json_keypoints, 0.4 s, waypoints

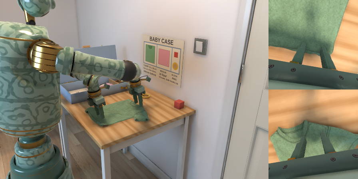R 592 -99 47, 18 0 -98, 0 -100 -1, 39. L 336 -97 44, 17 0 -98, -2 -100 0, 39. Base. Camera -121 -1056 592, 54 76 -36, 81 -58 0
{"right": {"points": [570.9, -100.0, 165.5, 592.3, -69.6, 47.6, 592.1, -129.1, 47.2]}, "left": {"points": [315.3, -97.4, 162.5, 335.6, -126.8, 44.2, 336.7, -67.8, 44.4]}, "base": [0.0, 0.0, 0.000]}

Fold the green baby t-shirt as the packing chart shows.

{"right": {"points": [571.3, -109.6, 142.6, 593.0, -79.3, 24.7, 592.7, -138.8, 24.3]}, "left": {"points": [313.8, -106.5, 142.3, 334.2, -136.2, 24.1, 335.3, -77.3, 24.2]}, "base": [-0.1, -0.1, 0.000]}
